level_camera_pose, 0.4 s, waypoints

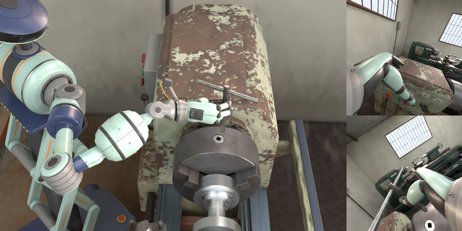R 145 980 1038, 65 34 68, 75 -15 -64, 13, tips 13 32 124, 23 59 125, 6 59 125, -10 43 56. L -296 883 1583, 47 65 -60, -84 12 -53, 96, tips 15 12 123, 21 -106 124, 4 -106 125, -13 -107 122. Camera 1101, -1 71 71, 100 1 0
R536745510565534568575485436013t500500500i500500500m500500500r500500500 L426721646547565440416512447096t500500500i500500500m500500500r500500500

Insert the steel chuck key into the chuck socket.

R536749507557511581582498443000t504526490i498487495m500487494 L426721646547565441416512447096
